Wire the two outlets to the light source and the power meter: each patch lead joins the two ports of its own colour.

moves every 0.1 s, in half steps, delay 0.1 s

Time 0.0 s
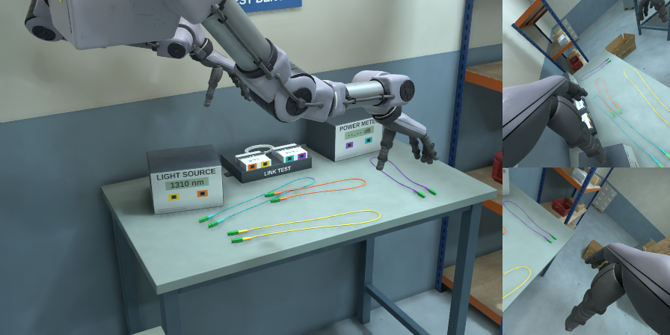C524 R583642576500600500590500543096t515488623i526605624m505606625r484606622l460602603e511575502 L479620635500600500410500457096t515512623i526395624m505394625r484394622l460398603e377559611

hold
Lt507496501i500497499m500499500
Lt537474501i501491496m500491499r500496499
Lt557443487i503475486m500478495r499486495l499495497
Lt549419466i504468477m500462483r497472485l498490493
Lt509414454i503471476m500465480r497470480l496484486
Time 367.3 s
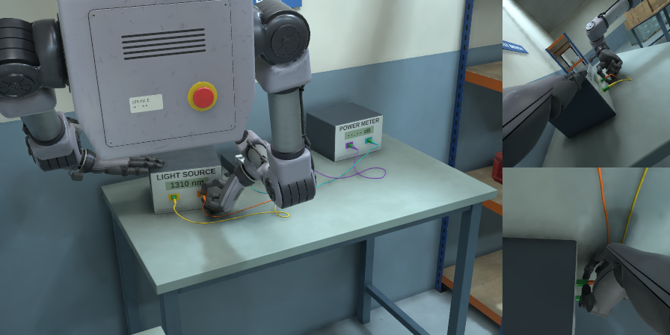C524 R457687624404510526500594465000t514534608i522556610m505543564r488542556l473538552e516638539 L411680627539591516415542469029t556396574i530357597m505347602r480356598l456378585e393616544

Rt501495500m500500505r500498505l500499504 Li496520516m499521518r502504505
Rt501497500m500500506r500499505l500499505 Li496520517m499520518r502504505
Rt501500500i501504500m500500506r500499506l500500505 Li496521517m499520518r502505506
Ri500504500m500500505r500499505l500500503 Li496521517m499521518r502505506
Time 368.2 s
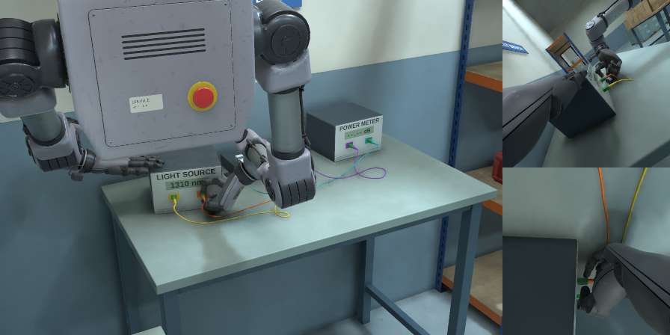C524 R457686625404510526500594465006t516531608i522562609m505543574r489540565l473538559e516638539 L411680627539591516415542469029t556396574i530357597m505347602r480355597l456378585e393616544

Li496521518m499521518r502505505
Li496521518m499521518r502505505
Li496521517m499521518r502504505
R500504494 Li496521517m499521518r502505505
R498506496498500500500 Li496521517m499521518r502505505
R496506496t500503500i500497500 Li496520517m499521518r502504505
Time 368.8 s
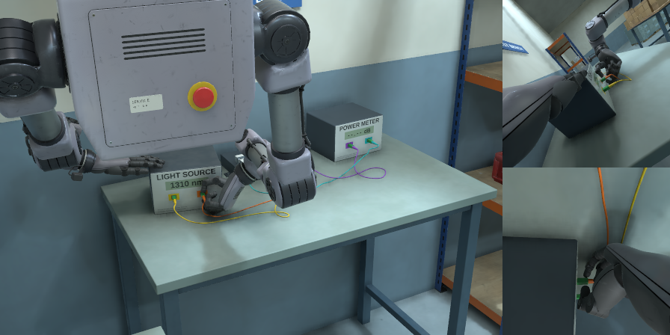C524 R457686625404510526500594465007t516531608i522563610m505544574r489540566l473538559e516638540 L411680627539591516415543469029t556396574i530357597m505347602r480356598l456378585e393616544

R496506496t500505500i500495500 Li496520517m499521517r502505506
Ri500495500 Li496520517m499521517r502504505
Ri500495500 Li496520517m499521518r502505505
Rt500497500i500495500 Li496520517m499520518r502505505
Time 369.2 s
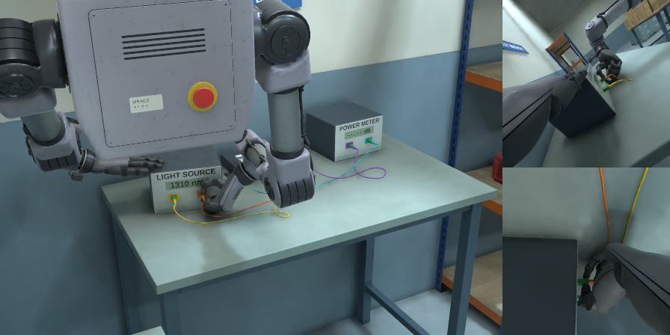C524 R457687625404510526500593464001t515535608i522557610m505544574r489540566l473538559e515638540 L411680627539590516415543469029t556396574i530357597m505347602r480355598l456378585e393616544

Ri500497500 Li496520517m499520518r502505505
Rt501504498i500496497m500500499r500500499 Li496520518m499521518r502504505
Rt501509497i499493495m500500497r500500497l500500497 Li496520518m499521518r502504505
Rt501508497i500494496 Li496521518m499521518r502505506
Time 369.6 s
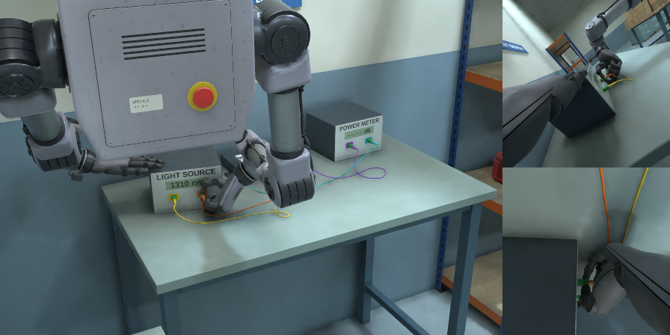C524 R457687625404510526500593464000t516535608i522554609m505544574r489540565l473538559e515638540 L411680627539591516415542469030t556396574i530356597m505346602r480355597l456378585e393616544

R500502496t501504498i500496497m500500497r500500497 Li496519517m499521518r502505505
Rt501504498m500500497r500500497l500500498 Li496519517m499521518r502504505
Rt501505498m500500497r500500497l500500498 Li496519517m499521518r502505505
R502504494t501506498i500494497m500500497r500500497l500500498 Li496519516m499521518r502505505
R503504490m500500497r500501497l500501498 Li496519516m499521518r502505505
